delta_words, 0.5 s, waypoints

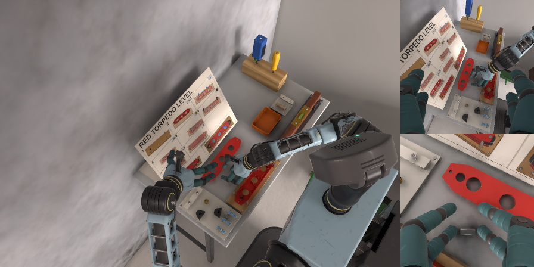R 67 1377 575, -52 85 6, 13 1 99, 29, tips 19 -22 131, 19 23 131, -19 23 131, -19 -23 131. L -57 1023 456, 32 63 70, 93 -9 -35, 112, tips 19 66 131, 19 -66 131, -19 -66 131, -19 66 131. Base. Camera 2204, -3 88 48, 100 3 0

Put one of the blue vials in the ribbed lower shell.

R left 2 up 23 near 9 cw 3 close 1t500500500i500500500m500500500r500500500 L right 0 tipaway 0 B500500500
